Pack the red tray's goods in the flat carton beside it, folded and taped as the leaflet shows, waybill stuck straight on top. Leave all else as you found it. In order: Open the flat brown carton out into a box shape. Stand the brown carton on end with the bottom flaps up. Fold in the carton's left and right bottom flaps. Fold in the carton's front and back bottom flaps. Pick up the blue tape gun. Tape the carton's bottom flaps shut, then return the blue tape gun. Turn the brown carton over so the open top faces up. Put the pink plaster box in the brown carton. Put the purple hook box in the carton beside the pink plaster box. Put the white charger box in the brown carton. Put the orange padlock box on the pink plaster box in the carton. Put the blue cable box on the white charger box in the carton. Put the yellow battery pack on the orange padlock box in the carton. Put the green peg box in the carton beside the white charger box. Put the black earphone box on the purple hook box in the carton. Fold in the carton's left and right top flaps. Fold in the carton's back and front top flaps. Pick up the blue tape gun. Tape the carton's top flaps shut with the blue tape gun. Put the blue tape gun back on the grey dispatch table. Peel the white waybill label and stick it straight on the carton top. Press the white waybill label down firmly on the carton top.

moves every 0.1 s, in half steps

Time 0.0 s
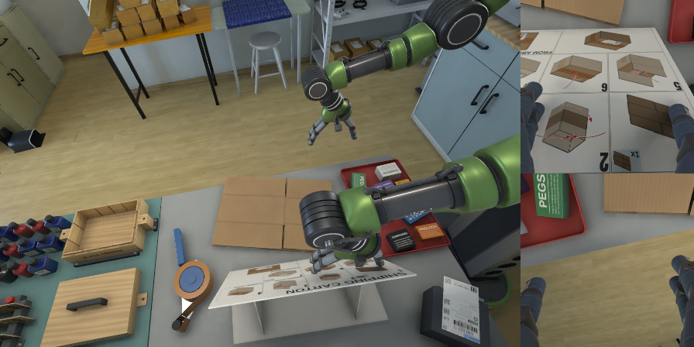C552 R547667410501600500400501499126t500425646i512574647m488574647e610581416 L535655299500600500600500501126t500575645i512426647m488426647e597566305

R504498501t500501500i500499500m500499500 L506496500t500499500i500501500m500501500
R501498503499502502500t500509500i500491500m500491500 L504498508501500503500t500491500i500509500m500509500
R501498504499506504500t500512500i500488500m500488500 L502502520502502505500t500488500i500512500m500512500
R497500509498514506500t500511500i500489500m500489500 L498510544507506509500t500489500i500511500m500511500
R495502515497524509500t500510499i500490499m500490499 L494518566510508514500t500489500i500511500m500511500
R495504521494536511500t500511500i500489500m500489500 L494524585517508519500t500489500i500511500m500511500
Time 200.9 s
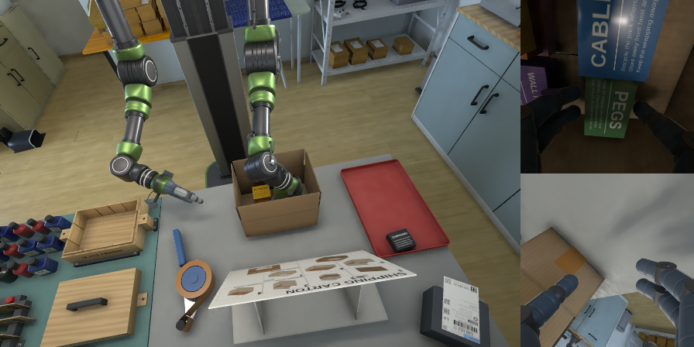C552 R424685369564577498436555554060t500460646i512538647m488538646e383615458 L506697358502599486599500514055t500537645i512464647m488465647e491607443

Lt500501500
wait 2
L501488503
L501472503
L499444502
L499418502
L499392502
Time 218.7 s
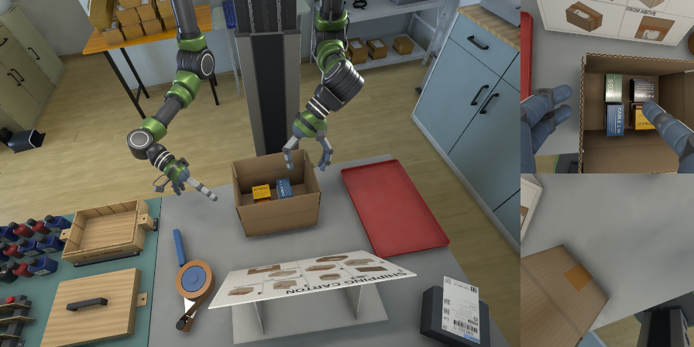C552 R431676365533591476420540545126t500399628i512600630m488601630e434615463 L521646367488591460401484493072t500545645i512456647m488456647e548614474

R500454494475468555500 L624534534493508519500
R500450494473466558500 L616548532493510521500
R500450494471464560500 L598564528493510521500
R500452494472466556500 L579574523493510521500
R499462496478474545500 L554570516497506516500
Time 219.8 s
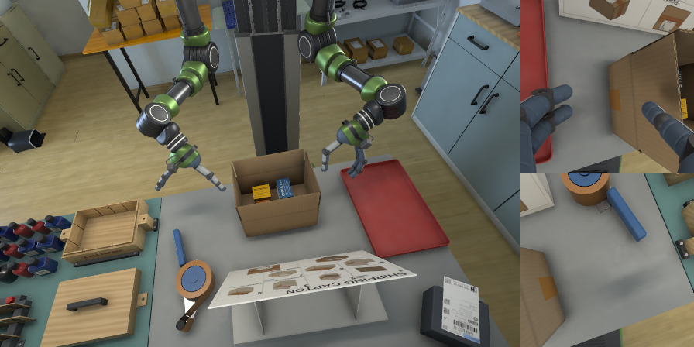C552 R430664363494591458401499512126t500398628i512602628m488602629e438616472 L545663373468584456406466502072t500545645i512456647m488456647e538614472

hold
R506500502 L496500501
R514498503 L487500500
R528500505 L473500499
R544500509 L455500495
R556504511 L444502495
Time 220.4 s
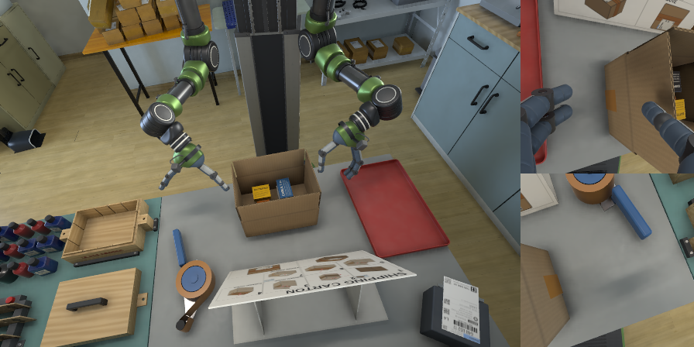C552 R434664363494591458401499512126t500398628i512602628m488602629e438616473 L541663372468584456406466502072t500545645i512456647m488456647e539614474

R562508511 L437508493
R564514512 L436514495
R566524512 L437524493
R562534511t500498498 L441534494
R558544510t500497497 L444546495t500503501
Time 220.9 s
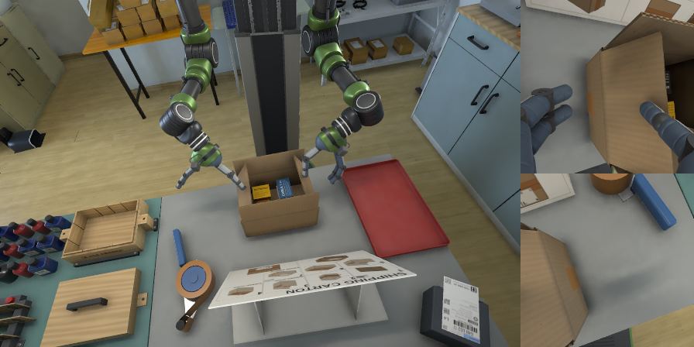C552 R446668365494591458401500513126t500399628i512602628m488602629e438615477 L528667370468584456406466502070t500543645i512456647m488456647e542613477

R548554508t500496497 L453556496t500504501
R538562507 L463564498
R523568506t500496496 L475566498t500504500
R511568504t500498498 L487566500t500504500
R501560503 L497558501
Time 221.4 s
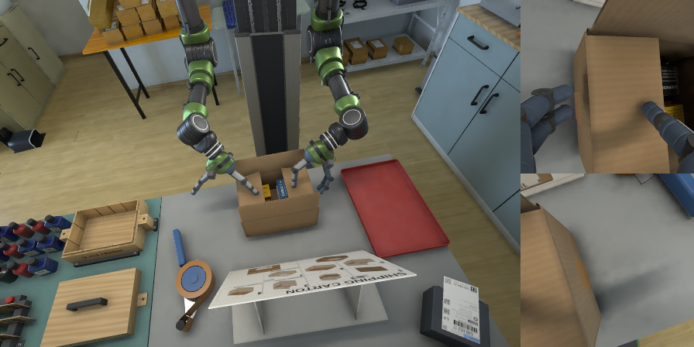C552 R454680366495591458401500512126t500396626i512602628m488602629e437615477 L521679369468584456406465502073t500546646i512456647m488456647e544614475

R495546502 L503544503
R495520502 L506518502
R495490502t500501500 L504488501
R496460501t500501501 L508458501t500499500
R494438500t500501501 L519434500t500498500
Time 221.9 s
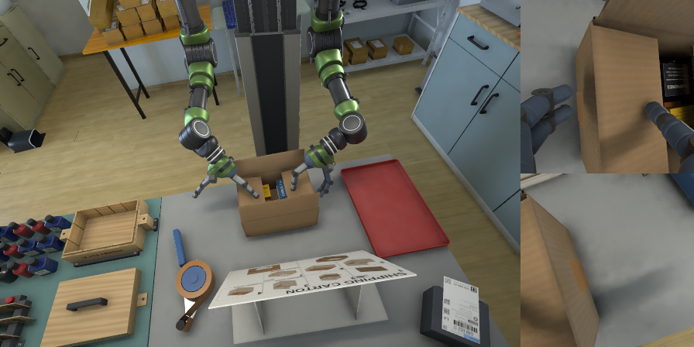C552 R453682366495591458401500512126t500397627i512602628m488602629e437615476 L522681369468584456406465502076t500550646i512456647m488456647e544614474

R488424498 L537418498t500496500
R485420495 L557410494
R488426492502498501500 L566408493498504495500t500496500
R498434489502496501500t500501500 L560412498493510489500t500498500
R519448488504492501500 L538416507484522478500t500499500
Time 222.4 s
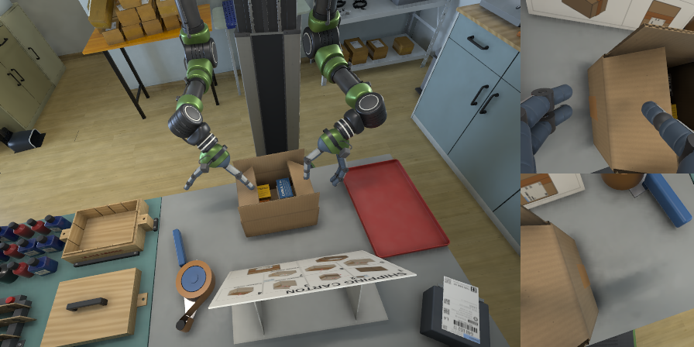C552 R451667365495591458401500511126t500396626i512602628m488602629e437615476 L532664368469584456406467505072t500545646i512456647m488456647e541614474

R543464485508488503500 L506424519475534464500t500501500
R567478483509484503500t500498498 L476430532466548452500
R584488483512482502500 L452434541460556444500
R595494482512480502500 L443436544457562441500
R598496481514478503500t500497498 L438436544455564440500
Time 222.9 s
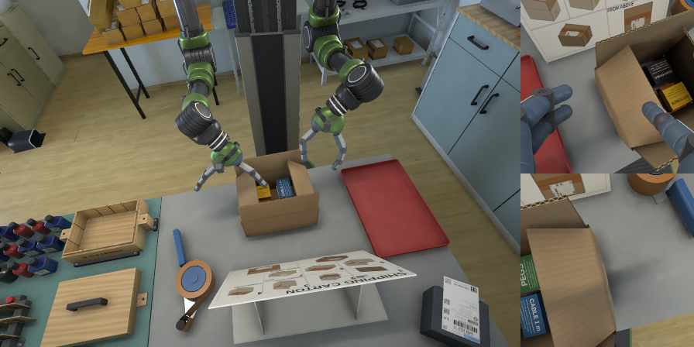C552 R464663361497593464400497500126t500400629i512602628m488602629e437616467 L528649374480581444408504539073t500546646i512456647m488456647e543612483

R597498483514478503500 L439442547455566440500
R594498484512480502500 L440450551455568440500
R585500487510484501500 L443468561461570442500
R573502491506490500500 L447492573466574446500
R561506496504494499500 L452518583472578446500
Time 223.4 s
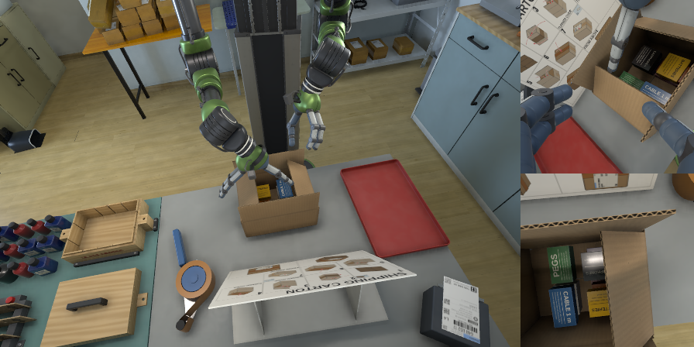C552 R483663357499596472401496487126t500397627i512602628m488602629e442614454 L516641384481570431448553567073t500546646i512456647m488456647e556607494

R551508501 L453536592478582448500
R544510501 L455548594480584449500
R542512502 L456552595482584449500
R538516500 L460554586484578454500
R532526500 L462554567487566459500
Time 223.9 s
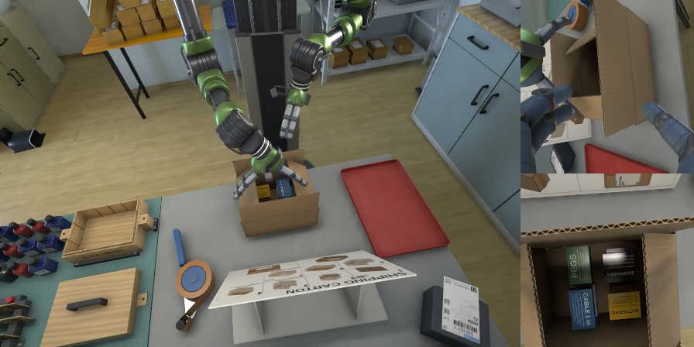C552 R492665357500596473401496486126t500397627i512602628m488602629e444614451 L507650403467569435513571569073t500546646i512456647m488456647e577602493

R523538502 L465552541491548471500
R512554502 L468552512494528481500
R506564502 L471550492
R499568502 L473548480
R499560502 L477540479500502500500
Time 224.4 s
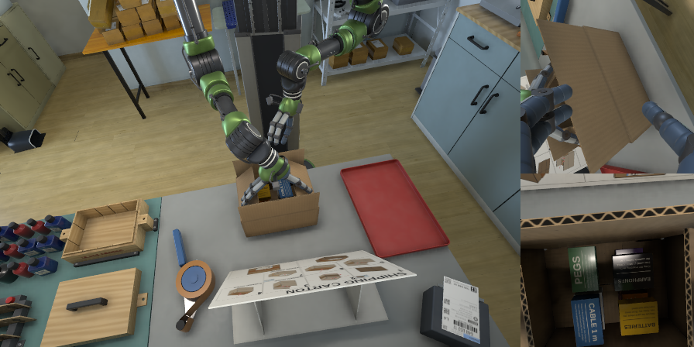C552 R496676357500596473401496486126t500396626i512602628m488602629e445613449 L500661406463571440537571560073t500546646i512456647m488456647e580605484

R497548503 L484532484
R498536506 L491520489
R496526505t500504503 L496510494
Rt500504504 L497504497
Rt500504504
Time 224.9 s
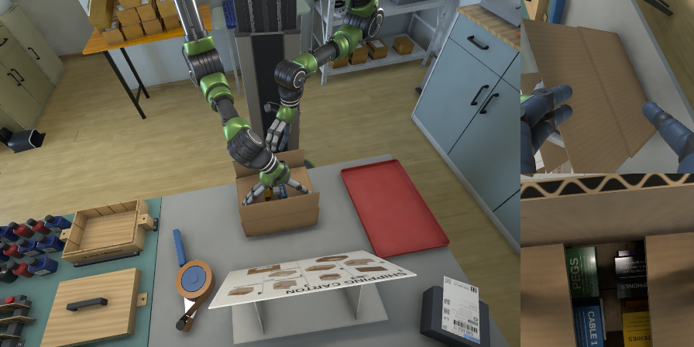C552 R496681357501596472401497486126t500396625i512602628m488603628e446613448 L498665403462571440537571560073t500546646i512456647m488456647e577607483

Rt500504503m500499501
R496516505
Rt500505504
Rt500504503
Rt500504503m500497502
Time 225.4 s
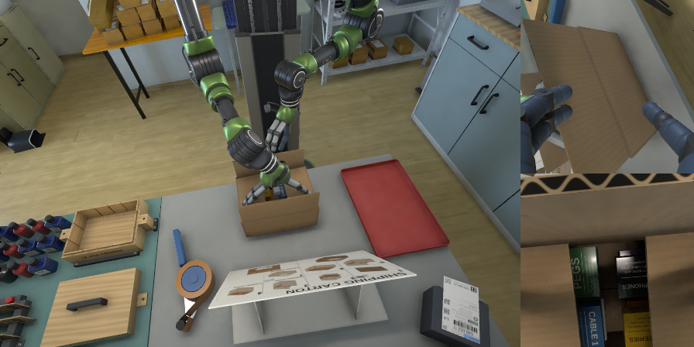C552 R496681357502596472401498486126t500397627i512602628m488604627e446613448 L498665403462571440537571560073t500546646i512456647m488456647e577607483

L497500497
hold
Rt500503502m500497502
hold
Rm500497502
